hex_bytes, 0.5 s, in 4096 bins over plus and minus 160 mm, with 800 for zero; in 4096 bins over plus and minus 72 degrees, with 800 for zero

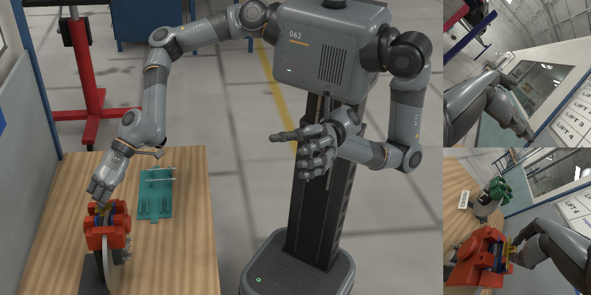R -318 819 855, -47 88 -10, -17 -20 -96, 1, tips 16 34 124, 25 59 125, 6 44 67, -13 42 60. L 130 535 710, -94 -4 -35, -34 27 90, 96, tips 17 13 122, 29 -106 123, 6 -107 125, -18 -107 121. Camera 1121, 0 60 80, 100 0 0

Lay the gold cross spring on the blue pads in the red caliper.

85C7E387D80F7E6813FF2800800800800800800800800800800800800800800800800800800000800800800800800800800800800800800800
